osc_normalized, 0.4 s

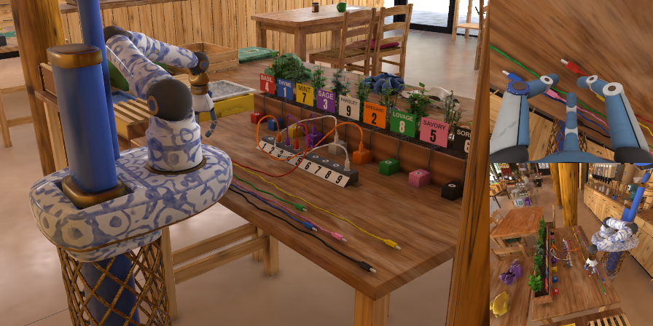R 358 378 880, 0 4 -100, 17 -98 -4, 30, tips 0 -31 146, 17 9 146, -17 10 147. Base. Camera -537 -1203 1505, 52 77 -38, 82 -57 -4

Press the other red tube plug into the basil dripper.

[0.079, 0.027, -0.187, -0.004, 0.001, -0.085, 0.58, 0.000, 0.000, 0.000, 0.000, 0.000, 0.000, 0.000, 0.000, 0.000, 0.000, 0.000, 0.000]
